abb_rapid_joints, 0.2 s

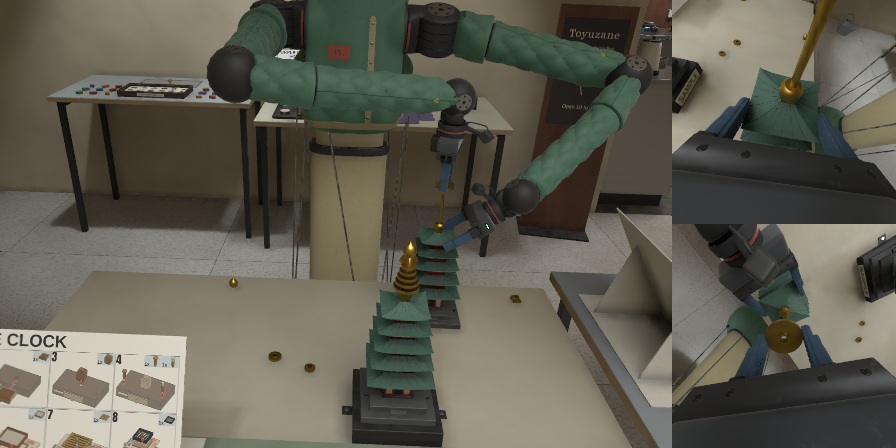R joints 87 5 -97 109 84 -85 32, 534 239 387, -1 -1 -100, 95 -30 -1, 48. L joints 68 73 -105 119 130 -33 -87, 535 257 237, -2 -81 -58, -100 3 0, 92. Torso joints 840. Base. Camera 1816 -12 889, -90 -1 -44, -2 100 3
T_ROB_R: MoveAbsJ [86.6,5.4,-96.8,109.1,84.5,-84.6,31.7], vmax, fine, tool0;
T_ROB_R: g_MoveTo 48.0;
T_ROB_L: MoveAbsJ [67.7,73.2,-104.8,119.2,130.0,-33.3,-86.8], vmax, fine, tool0;
T_ROB_L: g_MoveTo 91.9;
Set_torso [840.0];
Set_base [0.0,0.0,0.0];

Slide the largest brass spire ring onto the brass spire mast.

T_ROB_R: MoveAbsJ [85.9,5.4,-97.4,108.9,83.6,-84.1,31.7], vmax, fine, tool0;
T_ROB_R: g_MoveTo 38.2;
T_ROB_L: MoveAbsJ [67.7,73.2,-104.9,119.1,130.0,-33.4,-86.7], vmax, fine, tool0;
T_ROB_L: g_MoveTo 86.9;
